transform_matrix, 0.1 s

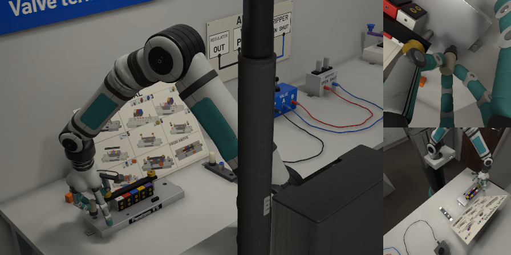R 618 119 83, 19 -16 -97, 37 93 -8, 17, tips 0 -17 147, 89 -29 145, 10 13 147, -10 13 146, -89 -29 145. Base. Camera -527 703 935, 68 -57 -45, -66 -75 -3
matrix: -0.912 0.367 0.186 0.618 0.341 0.927 -0.155 0.119 -0.230 -0.078 -0.970 0.083; gripper: 0.017; thumb: 0.000 -0.017 0.147; index: 0.089 -0.029 0.145; middle: 0.010 0.013 0.147; ring: -0.010 0.013 0.146; little: -0.089 -0.029 0.145
base: 0.000 0.000 0.000

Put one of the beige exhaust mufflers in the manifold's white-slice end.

matrix: -0.912 0.367 0.186 0.618 0.341 0.927 -0.155 0.119 -0.230 -0.078 -0.970 0.084; gripper: 0.001; thumb: 0.000 -0.009 0.143; middle: 0.006 0.006 0.143; ring: -0.006 0.009 0.143; little: -0.090 -0.029 0.145
